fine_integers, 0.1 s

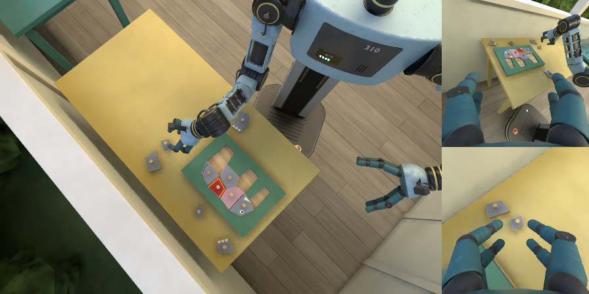R 467 -395 111, 26 -59 -76, -91 -40 0, 38, tips 19 -27 131, 19 27 131, -19 27 131, -19 -27 131. L 406 187 247, 37 -77 -52, -77 -57 30, 112, tips 19 66 131, 19 -66 131, -19 -66 131, -19 66 131. Base. Camera 614 -156 976, -20 -9 -97, -38 92 -1
46672,-39512,11145,22123,-14393,8123,3808,1857,-2716,13114,1857,2713,13105,-1857,2702,13100,-1857,-2677,13100,40593,18720,24732,21167,-8518,9410,11170,1857,6611,13103,1857,-6616,13100,-1857,-6616,13100,-1857,6615,13100,0,0,0

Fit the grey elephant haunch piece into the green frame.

46632,-39517,11151,22122,-14393,8124,3813,1857,-2720,13111,1857,2721,13099,-1857,2682,13090,-1857,-2685,13094,40546,18699,24765,21150,-8508,9425,11170,1857,6612,13103,1857,-6616,13100,-1857,-6616,13100,-1857,6616,13100,1522,-5522,2
